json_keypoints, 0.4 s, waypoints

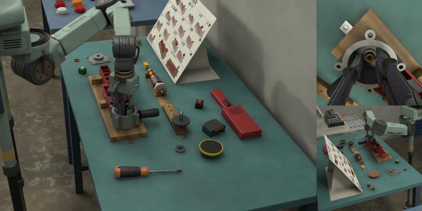R 494 -202 67, 0 0 -100, -70 71 0, 23. Base. Camera 178 -1494 974, 26 79 -55, 95 -30 3
{"arm": {"points": [493.6, -202.4, 187.0, 509.1, -217.8, 67.0, 478.6, -187.0, 66.9]}, "base": [0.0, 0.0, 0.000]}

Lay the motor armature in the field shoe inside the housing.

{"arm": {"points": [507.2, -184.2, 232.1, 523.8, -198.7, 112.2, 491.3, -169.9, 112.1]}}
